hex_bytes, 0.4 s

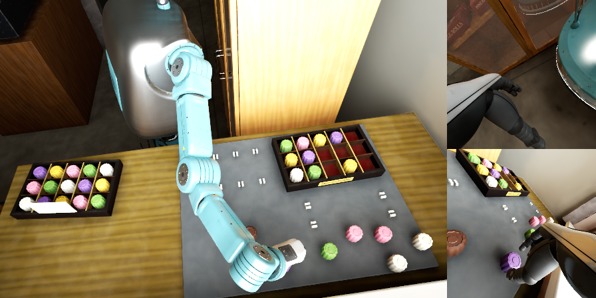R 107 766 194, 0 100 0, 91 0 41, 29, tips 15 17 125, 15 77 126, 7 44 74. L -426 1280 1175, -31 94 -14, -85 -34 -40, 96, tips 15 12 123, 21 -106 124, 4 -106 125. Base. Camera 1642, -5 81 58, 100 6 0

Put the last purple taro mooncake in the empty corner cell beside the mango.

8007FF889800800800B20800800800800800800800800800800800800800800800000800800800800800800800800800800800800
